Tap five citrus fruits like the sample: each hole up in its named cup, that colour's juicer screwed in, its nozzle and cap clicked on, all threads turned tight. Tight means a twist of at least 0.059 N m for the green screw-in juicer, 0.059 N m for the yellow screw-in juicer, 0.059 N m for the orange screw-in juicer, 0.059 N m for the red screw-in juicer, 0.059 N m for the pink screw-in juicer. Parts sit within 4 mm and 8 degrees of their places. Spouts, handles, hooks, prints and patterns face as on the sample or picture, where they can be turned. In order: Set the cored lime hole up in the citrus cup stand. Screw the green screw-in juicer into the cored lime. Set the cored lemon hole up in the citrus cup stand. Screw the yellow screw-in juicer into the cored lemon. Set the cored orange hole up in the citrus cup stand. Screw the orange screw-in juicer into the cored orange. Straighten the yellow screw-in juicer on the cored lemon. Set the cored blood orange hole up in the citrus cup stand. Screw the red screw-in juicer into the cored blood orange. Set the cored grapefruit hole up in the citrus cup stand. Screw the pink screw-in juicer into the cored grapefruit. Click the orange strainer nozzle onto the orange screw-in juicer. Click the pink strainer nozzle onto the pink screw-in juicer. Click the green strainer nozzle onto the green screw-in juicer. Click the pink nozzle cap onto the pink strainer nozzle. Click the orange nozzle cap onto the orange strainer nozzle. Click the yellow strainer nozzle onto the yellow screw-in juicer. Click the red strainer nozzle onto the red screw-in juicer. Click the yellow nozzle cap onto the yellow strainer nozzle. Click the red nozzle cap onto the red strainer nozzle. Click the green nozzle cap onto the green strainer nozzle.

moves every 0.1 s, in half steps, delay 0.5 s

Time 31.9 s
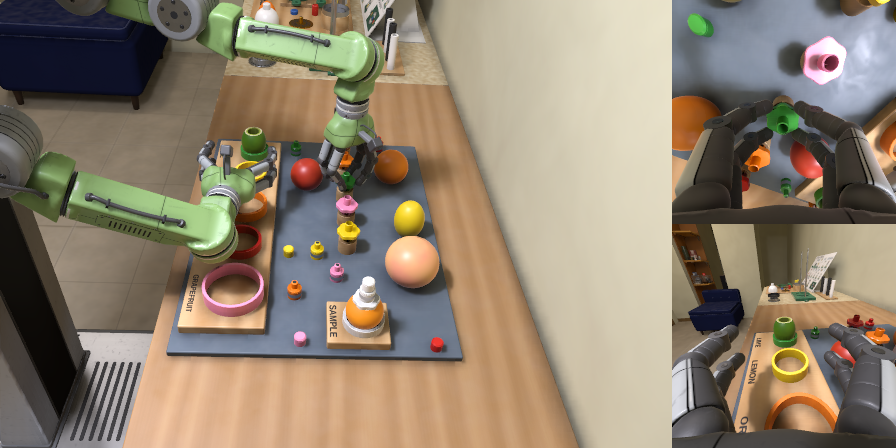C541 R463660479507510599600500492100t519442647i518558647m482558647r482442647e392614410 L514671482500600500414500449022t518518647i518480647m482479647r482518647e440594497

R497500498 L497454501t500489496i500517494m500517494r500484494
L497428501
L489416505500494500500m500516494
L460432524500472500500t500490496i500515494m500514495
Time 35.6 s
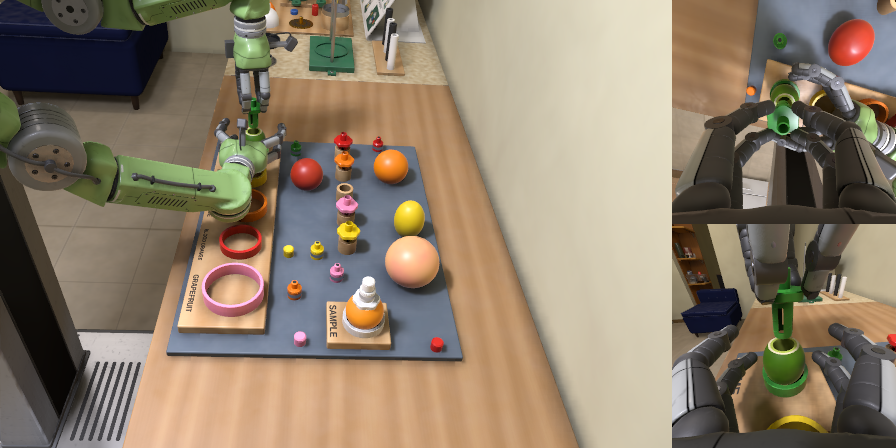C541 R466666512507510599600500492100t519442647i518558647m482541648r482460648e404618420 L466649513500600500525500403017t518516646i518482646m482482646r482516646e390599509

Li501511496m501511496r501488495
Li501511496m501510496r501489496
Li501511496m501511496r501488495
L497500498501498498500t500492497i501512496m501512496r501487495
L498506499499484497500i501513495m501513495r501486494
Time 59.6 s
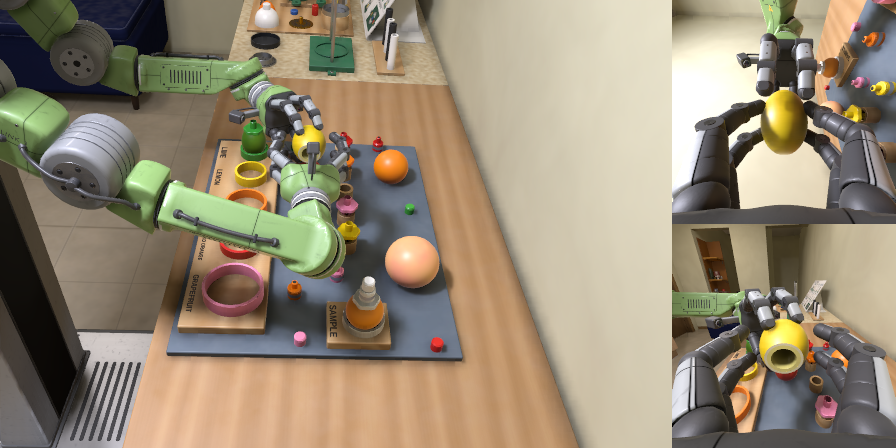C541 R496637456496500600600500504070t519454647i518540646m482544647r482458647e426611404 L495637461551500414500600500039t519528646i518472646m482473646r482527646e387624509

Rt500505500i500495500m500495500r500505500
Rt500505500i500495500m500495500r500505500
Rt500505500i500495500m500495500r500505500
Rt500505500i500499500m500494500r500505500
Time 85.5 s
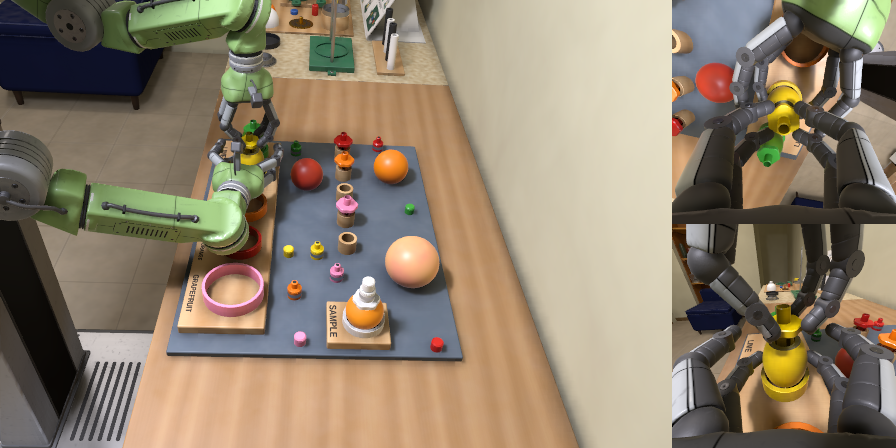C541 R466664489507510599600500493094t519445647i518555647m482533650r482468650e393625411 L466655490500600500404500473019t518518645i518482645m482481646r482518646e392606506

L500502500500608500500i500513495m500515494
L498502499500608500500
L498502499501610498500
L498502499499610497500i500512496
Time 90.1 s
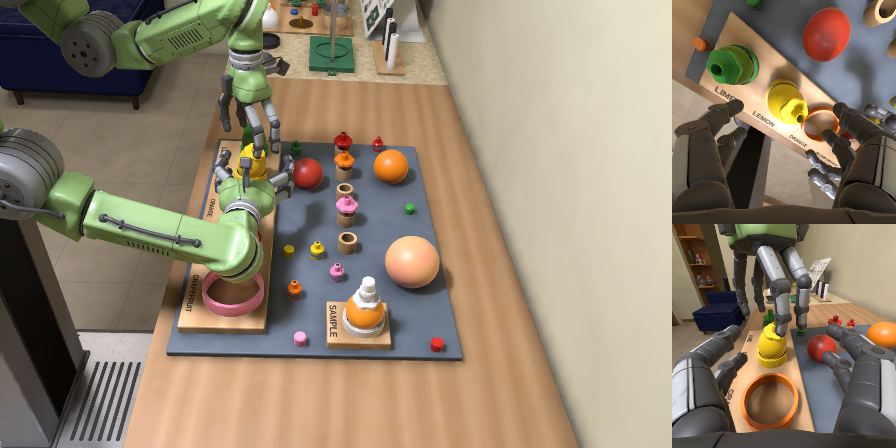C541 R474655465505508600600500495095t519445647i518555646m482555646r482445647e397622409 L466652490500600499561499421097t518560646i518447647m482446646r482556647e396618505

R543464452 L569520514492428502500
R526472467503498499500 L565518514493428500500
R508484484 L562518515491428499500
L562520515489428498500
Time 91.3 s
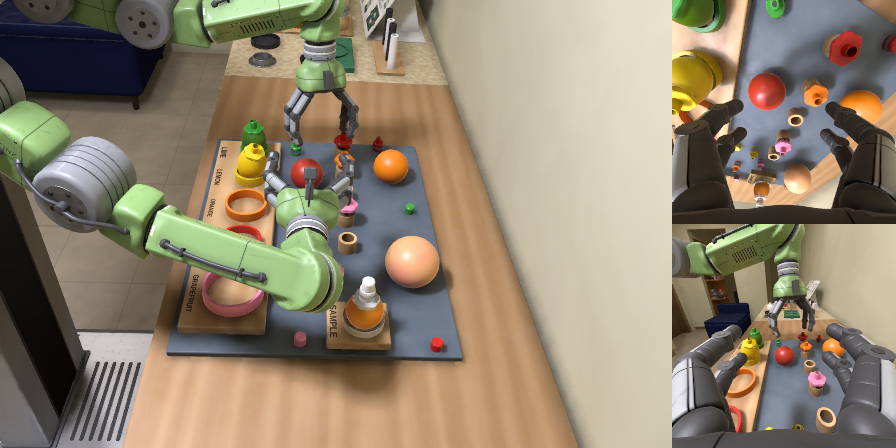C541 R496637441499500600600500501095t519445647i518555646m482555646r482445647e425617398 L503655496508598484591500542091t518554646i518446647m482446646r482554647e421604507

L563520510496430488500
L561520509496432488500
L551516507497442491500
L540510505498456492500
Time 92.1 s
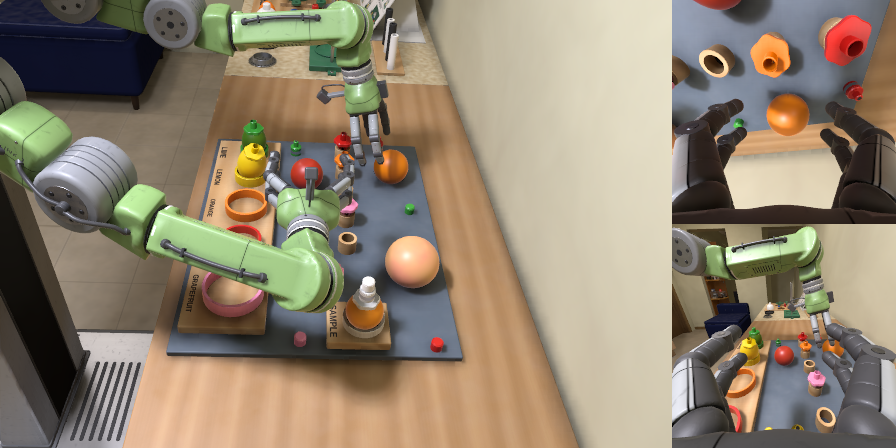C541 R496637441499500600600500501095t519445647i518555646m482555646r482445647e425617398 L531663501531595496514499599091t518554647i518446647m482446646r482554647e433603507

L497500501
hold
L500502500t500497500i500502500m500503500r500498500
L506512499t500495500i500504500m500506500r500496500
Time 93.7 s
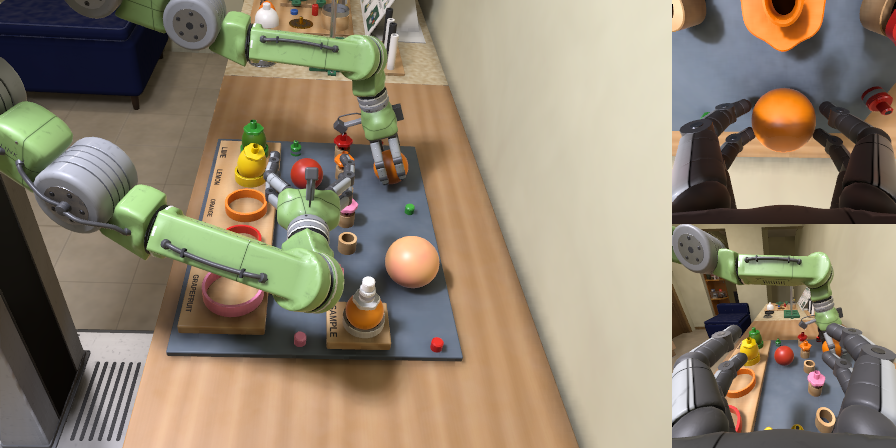C541 R496637441499500600600500501095t519445647i518555646m482555646r482445647e425617398 L539675501534594501499499600074t518546646i518456647m482459646r482544647e442602505

Lt500495500i500499500m500499500
Lt500497500i500506499m500506499r500494499
Lt500493499i500516498m500516497r500486498
Lt500487498i500524496m500524495r500479496
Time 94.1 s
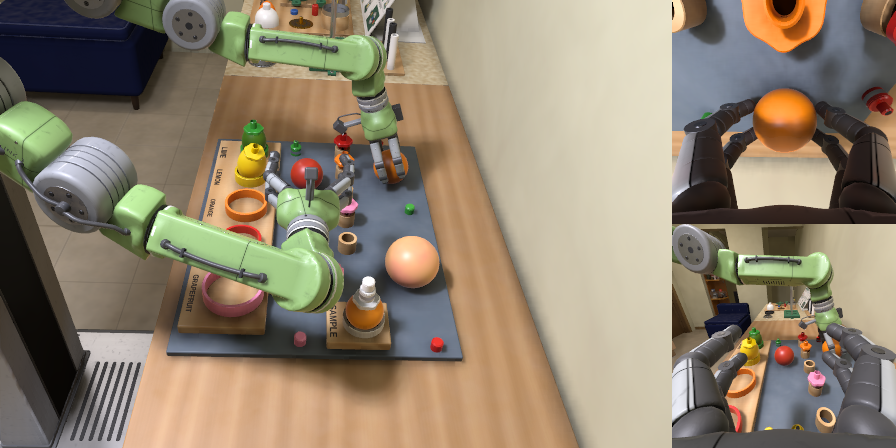C541 R496637440499500600600500501095t519445647i518555646m482555646r482445647e425617398 L539675501534594501499499600065t518541646i518461647m482463646r482539647e442602505

Lt500486498r500479496
Lm500520496
Li500519496r500479496
hold
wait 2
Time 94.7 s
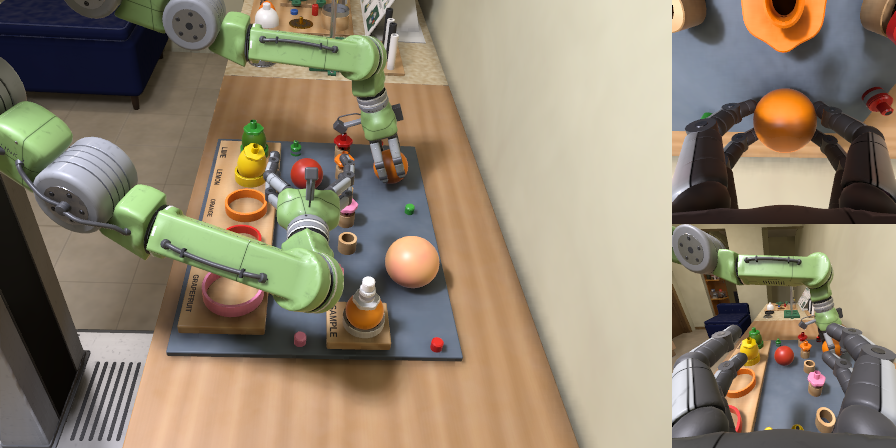C541 R496637441499500600600500501095t519445647i518555646m482555646r482445647e425617398 L539675501534594501499499600059t518538647i518463646m482466646r482537646e442602505

hold
L496496502
hold
L499496502
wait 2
L494476498497500501500
R496498499 L487454494491500499500
R496498499 L475442484477500499500
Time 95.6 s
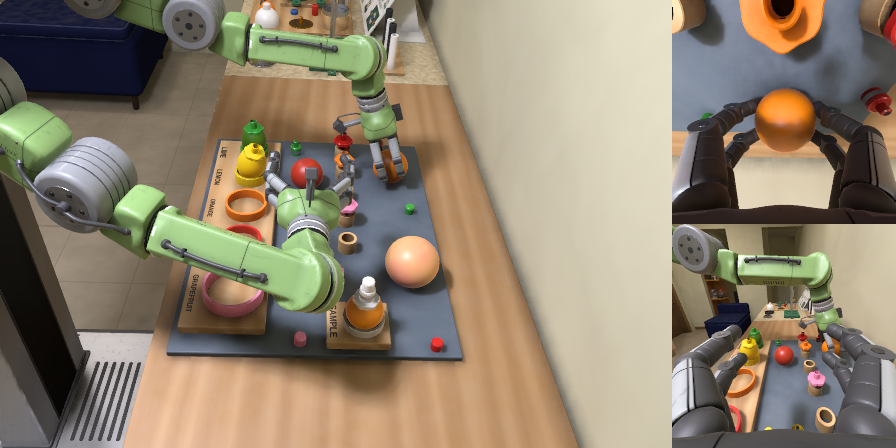C541 R496637441499500600600500501095t519445647i518555646m482555646r482445647e425617398 L539675501534594501499499600057t518538647i518464647m482467646r482536646e442602505

L458446473464500500500
L452450464452500500500
L449458462450500500500
L448464459448500499500
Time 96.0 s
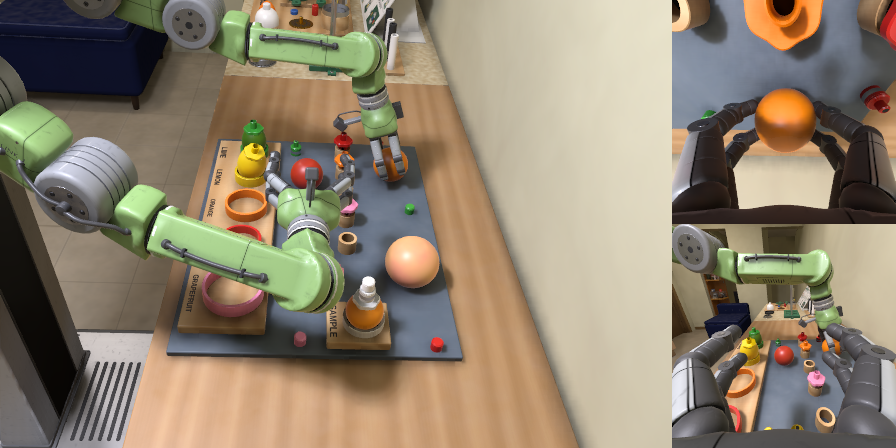C541 R496637441499500600600500501095t519445647i518555646m482555646r482445647e425617398 L539672501534594500499501600057t518538647i518464647m482467646r482536646e441602505

L448466459448502499500
L448468459447502501500
L448466456447502501500
L448466456445500500500
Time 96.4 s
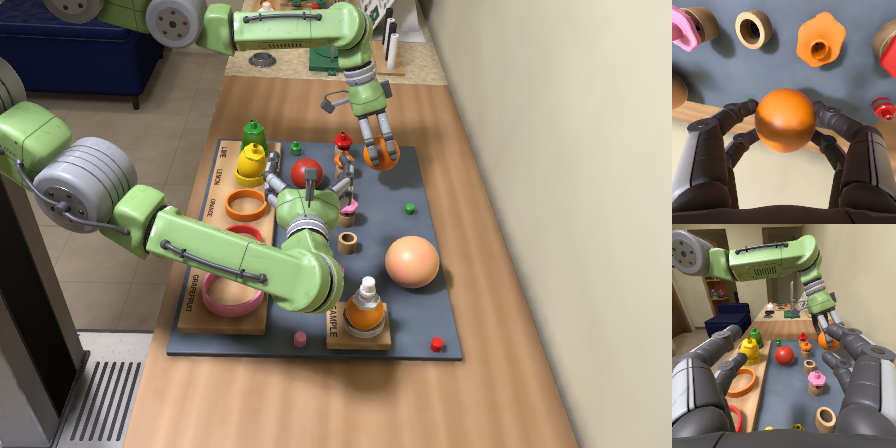C541 R496637440499500600600500501095t519445647i518555646m482555646r482445647e424617398 L531662494535590475499527596057t519538647i518464647m482467646r482536646e433603508

L446466458445500500500
L446468458445502500500
L448468456448502499500
L448468456448500499500
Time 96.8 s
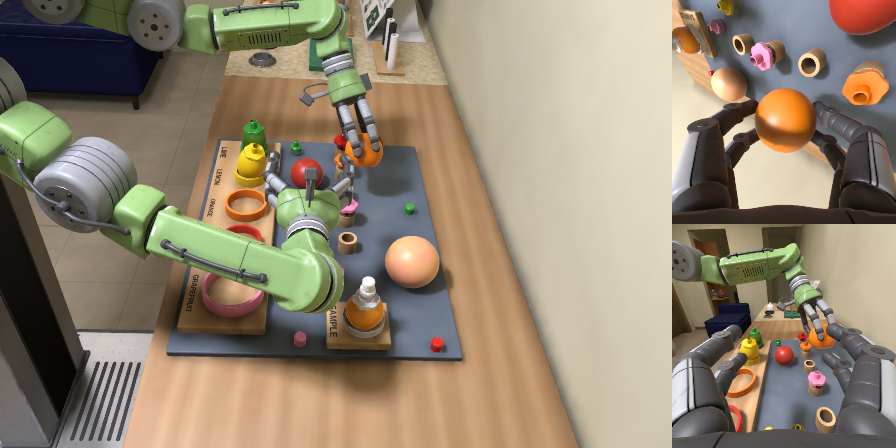C541 R496637440499500600600500501095t519445647i518555646m482555646r482445647e425617398 L521655485535576445499559580057t519538647i518464647m482467646r482536646e423606512

L448468456447500501500
L448468456445502500500
L451470458449502498500
L458478465458500499500
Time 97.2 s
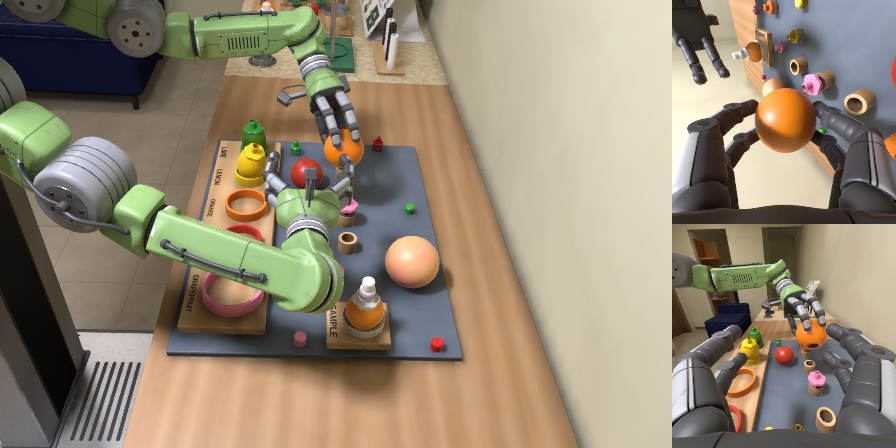C541 R496637440499500600600500501095t519445647i518555646m482555646r482445647e425617398 L510648475535550421500585553057t519538647i518464646m482467646r482536646e413611513

L470482476469500499500
L482490488483502501500
hold
hold
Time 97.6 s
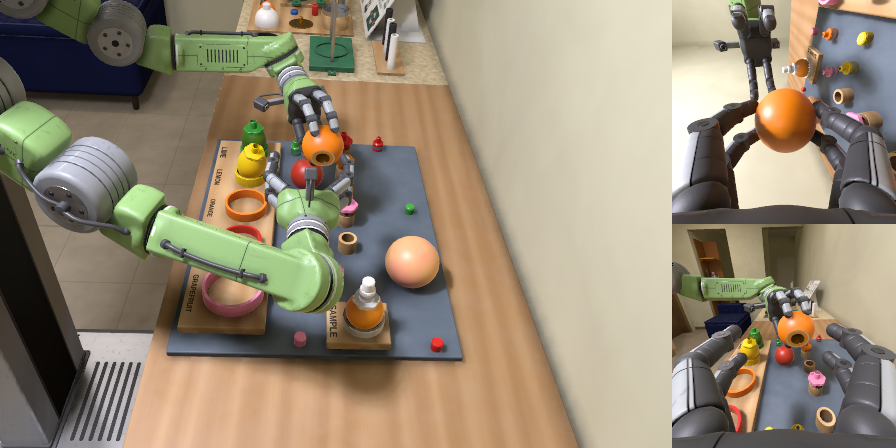C541 R496637440499500600600500501095t519445647i518555646m482555646r482445647e425617398 L500640465535518408500598519057t519538647i518465646m482467646r482536646e404615512

hold
hold
hold
hold
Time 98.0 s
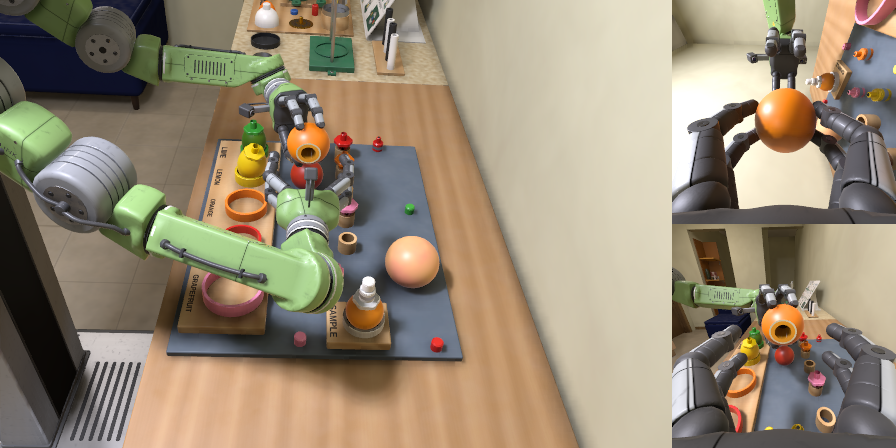C541 R496637440499500600600500501095t519445647i518555646m482555646r482445647e425617398 L495637461535500406500600500057t519538647i518465646m482467646r482536646e399618510

R496498517t500505500i500496500m500497500r500503500
R494500534t500508500i500494500m500494500r500505500
R494500546502500501500t500506500r500505500
R495500547503500499500t500502500i500494500m500494500r500505500
R496498546i500494500m500494500r500505500
R495500540i500494500m500494500r500505500
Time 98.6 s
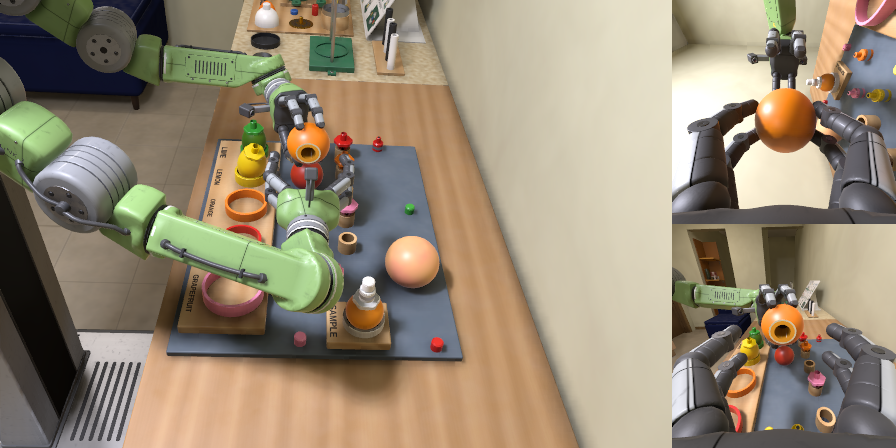C541 R496637440499500600600500501095t519445647i518555646m482555646r482445647e425617398 L495637461535500406500600500057t519538647i518465646m482467646r482536646e399618510

R497500534t500502500i500494500m500495500r500505500
R496498528t500503499i500495500m500495500r500505500
R496498517t500504500i500495500m500495500r500505500
Rt500504500i500495500m500495500r500505500
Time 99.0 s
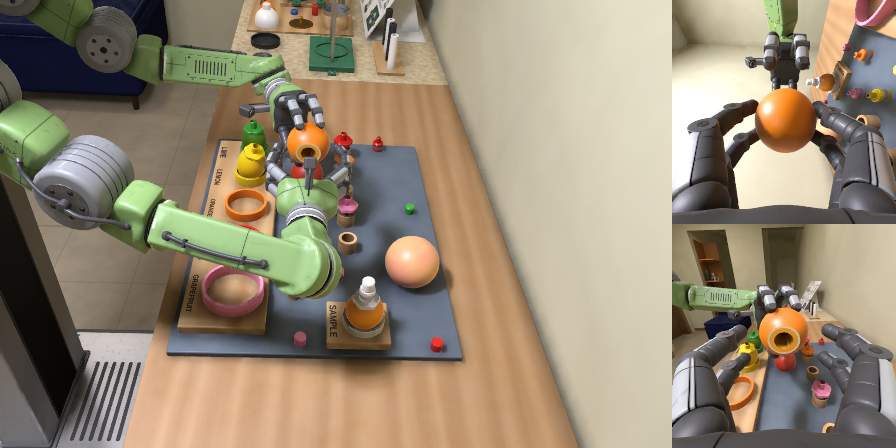C541 R496637447499500600600500501083t519451647i518550646m482550646r482450647e423618401 L495637461535500406500600500057t519538647i518465646m482467646r482536646e399618510

Rt500504500i500495500m500495500r500505500
R498498499t500505500i500495500m500495500r500505500
Rt500505500i500500501m500495500r500505500
Rt500505500i500501500m500501500r500501500
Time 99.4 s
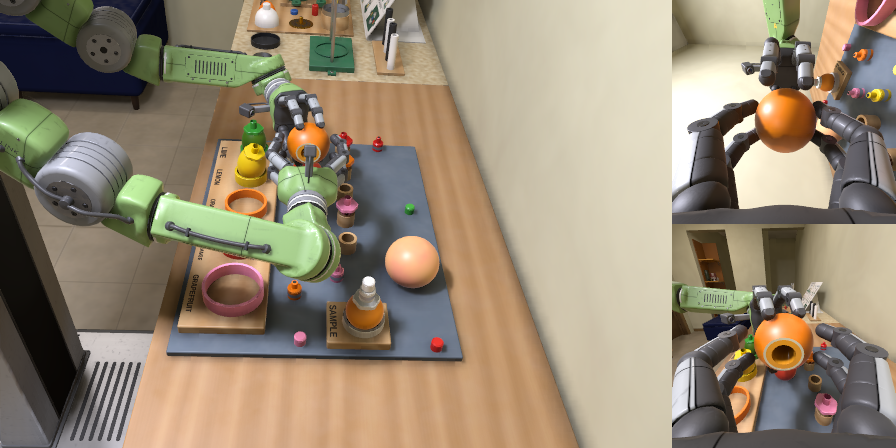C541 R495637456499499600600500501074t519453647i518543646m482543646r482456647e422619404 L495637461535500406500600500057t519538647i518465646m482467646r482536646e399618510

Rt500505500m500501500r500499500
Rt500505500r500499500
Rt500505500
Rt500503500i500495500m500495500r500505500
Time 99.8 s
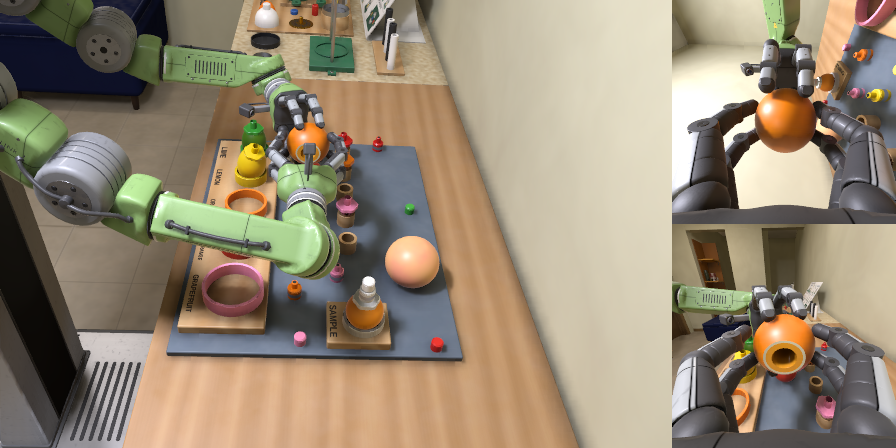C541 R495637457499499600600500501065t519458647i518538646m482538646r482461647e421619404 L495637461535500406500600500057t519538647i518465646m482467646r482536646e399618510

Rt500507498i500487498m500487498r500513498
Rt500513497i500479496m500479496r500520496
Rt500514497i500479496m500478496r500521496
Rr500520496
Ri500481496m500480496 Lt500490498i500514498m500514497r500485498
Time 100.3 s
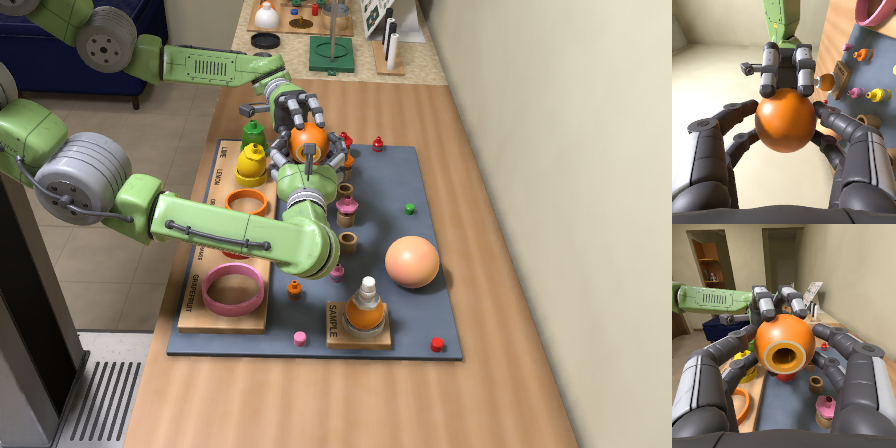C541 R495637457499499600600500501060t519464647i518540647m482539647r482461647e421619404 L495637461535500406500600500057t519538647i518465646m482467646r482536646e399618510

Lt500497499i500505499m500505499r500495499
Lt500501500i500499500m500499500r500501500
Lt500501500i500499500m500499500r500501500
Lt500501500i500498500m500498500r500501500
Lt500502500i500498500m500498500r500501500
R497498498 L497498505t500505500i500494500m500493500r500505500
R492500483493500500500 L493500522t500510500i500490500m500487500r500510500
R488504471484500502500 L488502540502502504500t500508500i500492500
R480510480471500500500 L490506556506494516500t500503500m500493500r500504500
R471516500458500499500 L498510558510486528500t500499500
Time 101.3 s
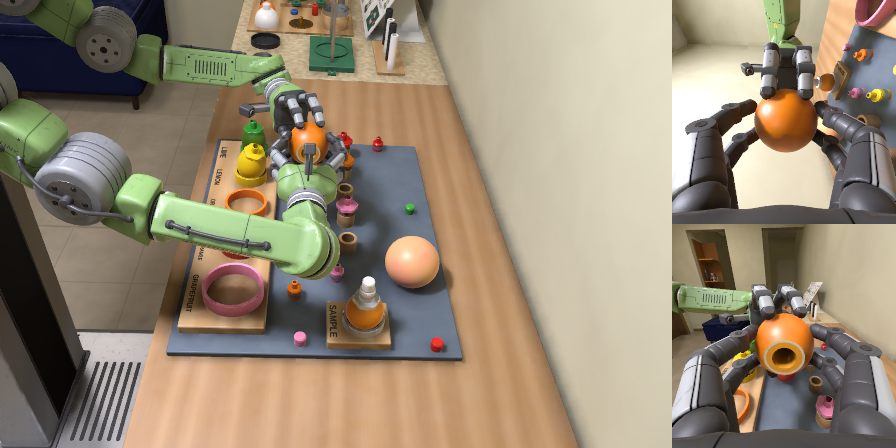C541 R495637457499499600600500501054t519466646i518536646m482535646r482465646e421619404 L495637461535500406500600500062t519540647i518462647m482465646r482539647e399618510

R465516513451498499500 L509514549513480535500
R465516517450500500500 L517516535515478539500
R466518519450500500500 L523516527518474543500
R467520517452500500500 L524516525519470544500
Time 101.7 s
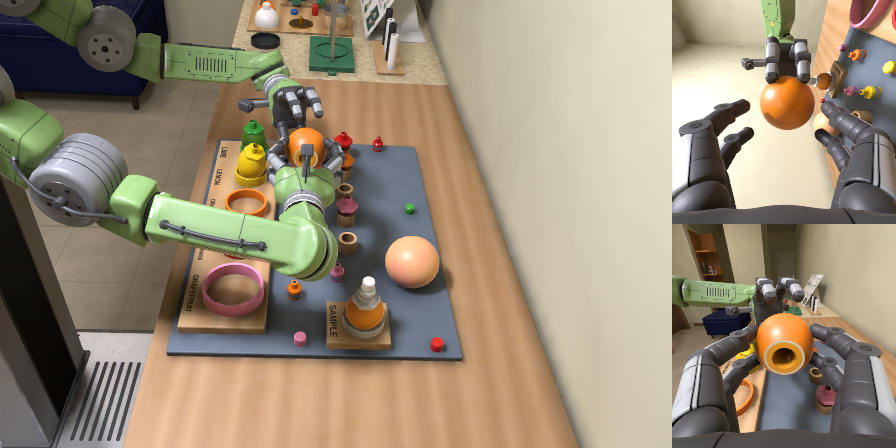C541 R494638453499507600600501501054t519466646i518536646m482535646r482465646e420619403 L494637467534502406498600501080t519549647i518453647m482454647r482548647e399618511

R468518515452498500500 L523518523519468544500
R467518517451500499500e489498510 L522518521519468544500e501470496
R466518519451500499500e480496520 L520516520519466541500e504480498
R465520520452500500500 L516516520520462539500
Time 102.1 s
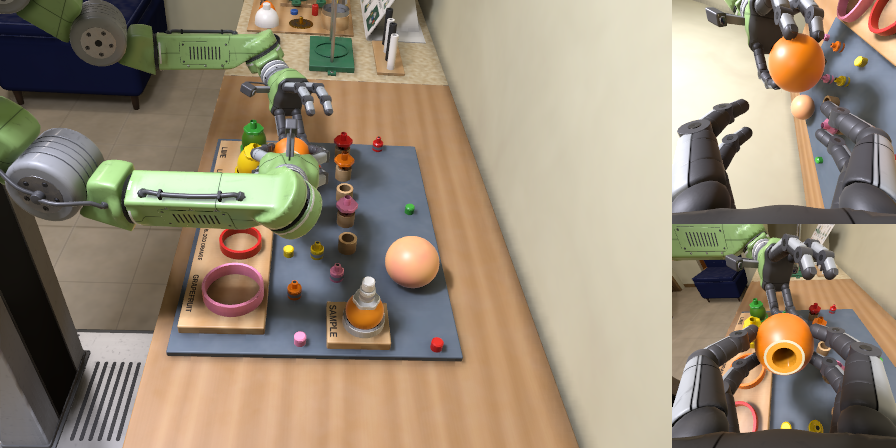C541 R487643455499541591600500501054t519466646i518536646m482535646r482465646e412619406 L497641476544521413471595508079t519548647i518453647m482453647r482548647e395615512

R465520520451500501500 L511518519521460538500
R466520519450500500500 L508516520520460535500
R466520519451500499500 L507516522519460534500e513494494
R466520519452500500500 L508518520517460535500e525500495
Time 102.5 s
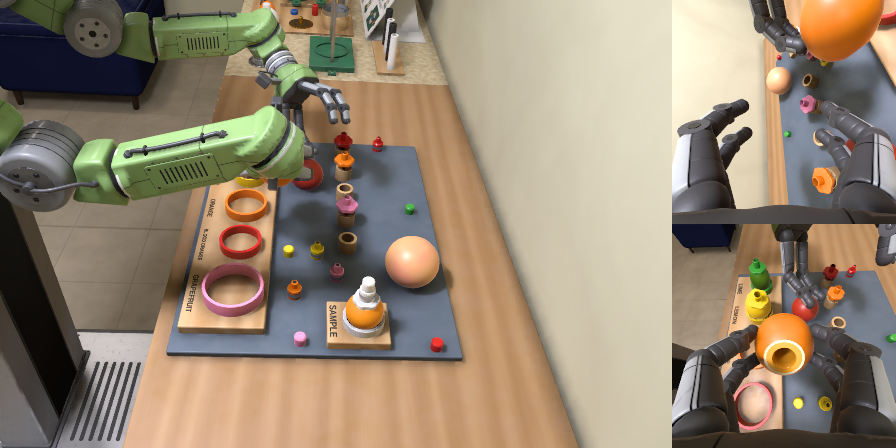C541 R481648458499570571600500501054t519466646i518536646m482535646r482465646e406619410 L502646481551547428441580510079t519548647i518453647m482453647r482548647e394611511

R468520520452500500500e502496516 L513518520517462535500e539488495
R471518519452500500500e508486532 L515518522516464537500e528486497
R473518516461500501500 L515520522515466536500
R481512511471500500500 L517520521515466539500
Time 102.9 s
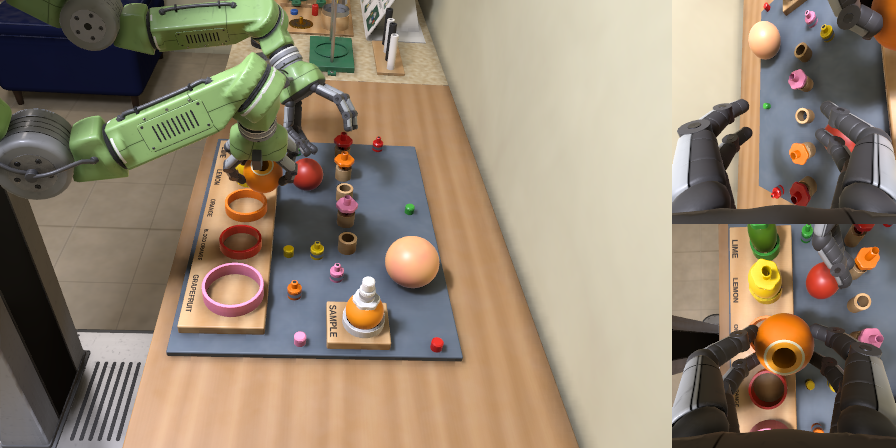C541 R474654461499591542600500501054t519466646i518536646m482535646r482465646e403617414 L505650486553569451420561500079t519548647i518453647m482453647r482548647e395607510

R488506504486500500500 L519518522515468539500
R494500501 L517518521515468539500
L518518519514468538500
L518516519514468538500
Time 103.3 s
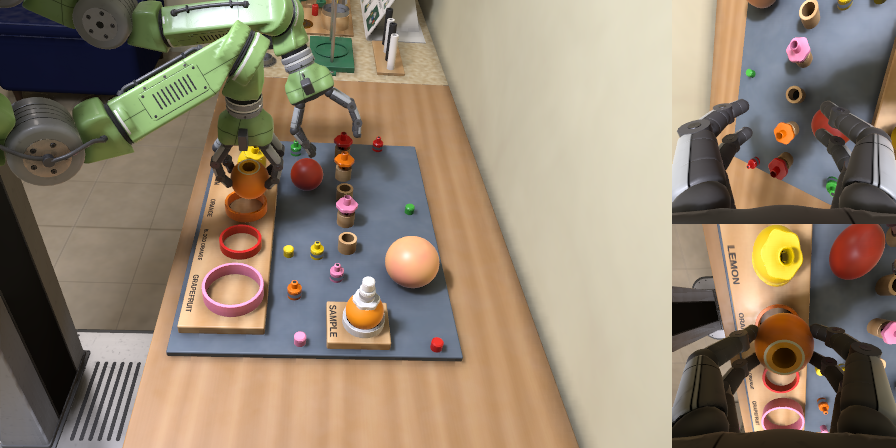C541 R468659464500600509600500501054t519466646i518536646m482535646r482465646e403616420 L507655491543586473410540483079t519548647i518453647m482453647r482548647e402605508

L517514518512472532500e588468493
L515508514511478524500e571480494
Re503502502 L506504509506488513500e540494497
hold
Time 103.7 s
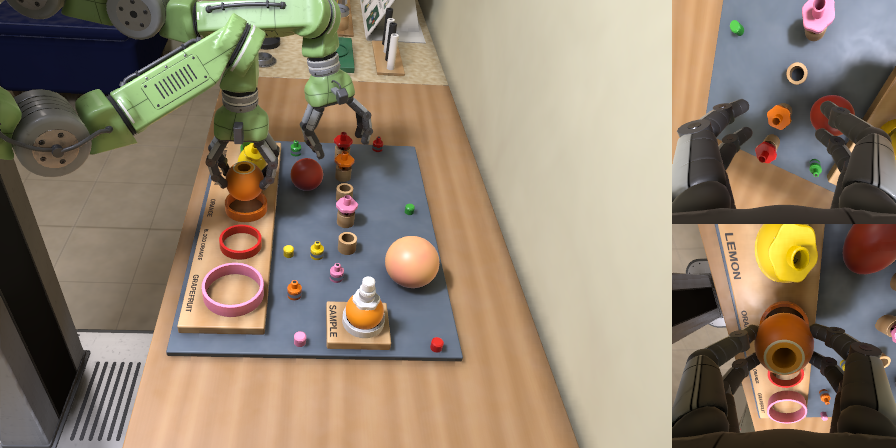C541 R466660465500600500600500500054t519466646i518536646m482535646r482465646e404614423 L511660497521597490408516465079t519548647i518453647m482453647r482548647e418599507

hold
hold
hold
hold
